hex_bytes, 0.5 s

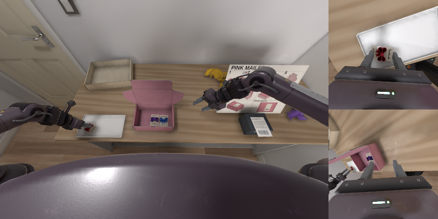R 192 530 325, -50 86 14, 80 51 -32, 55. L -479 646 270, 10 97 24, 92 0 -39, 55. Base. Head 0 60. Camera 1552, 0 87 50, 100 0 0

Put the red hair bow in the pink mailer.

7FC7FF7FE8008008007F578A7F99A1800800800800800800800800800
